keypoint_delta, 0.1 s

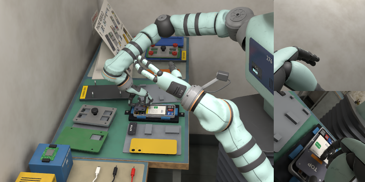R -19 840 1213, 1 100 -1, 99 -1 -11, 23, tips 13 14 90, 13 64 92, 5 37 55. L 29 420 800, -37 -17 91, 83 39 40, 81, tips 13 10 103, 18 -89 104, 3 -89 105. Base. Camera 872, -2 53 85, 100 4 0

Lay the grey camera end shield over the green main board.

R499502495516499508487499512t500503499i501496499m500500501 L500500500 B500500500
